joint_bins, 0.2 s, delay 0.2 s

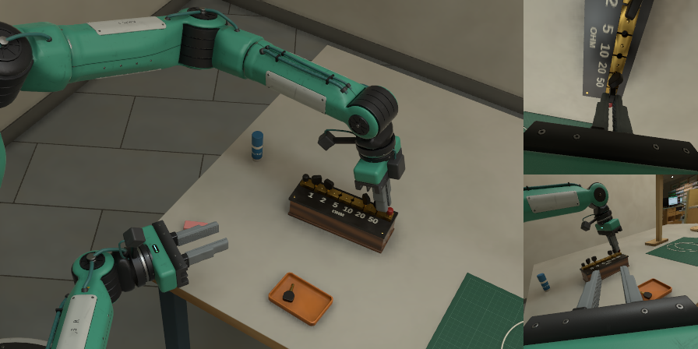R joints 65 1 -108 106 -35 -63 -80, 452 262 942, 66 75 0, 75 -66 2, 30. L joints 58 59 -57 78 71 -78 9, 682 504 887, 25 -2 -97, 10 99 0, 7. Torso joints 631. Camera 816 -473 1942, -25 65 -72, 92 38 2

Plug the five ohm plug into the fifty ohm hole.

128 128 128 128 128 128 128 69 128 128 128 128 128 128 128 41 128
